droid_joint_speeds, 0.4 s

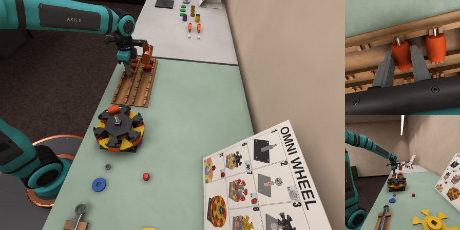R joints -51 -3 117 0 66 55, 398 412 33, 0 0 -100, 8 100 0, 26. Camera 590 -260 581, 3 60 -80, 100 2 5

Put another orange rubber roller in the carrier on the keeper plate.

[0.09, -0.18, -0.06, 0.00, 0.24, 0.29, 1.00]
